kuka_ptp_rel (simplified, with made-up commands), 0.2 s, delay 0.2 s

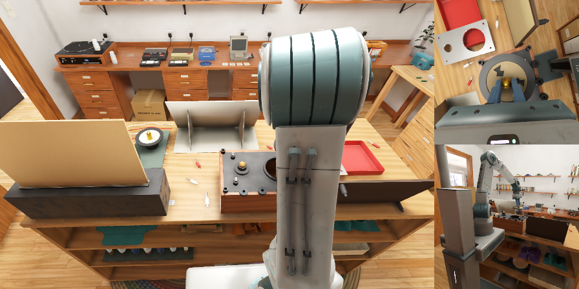R joints -24 19 -40 109 -4 57 90, 474 -134 257, -6 -26 -96, -97 23 0, 21. Torso joints 601. Base. Head -3 45. Camera -12 146 737, 71 -4 -70, -5 -100 0

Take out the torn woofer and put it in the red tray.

PTP_REL {A1 8.42, A2 4.27, A3 2.44, A4 -5.39, A5 3.21, A6 -1.86, A7 -11.79}
GRIP(1.3)
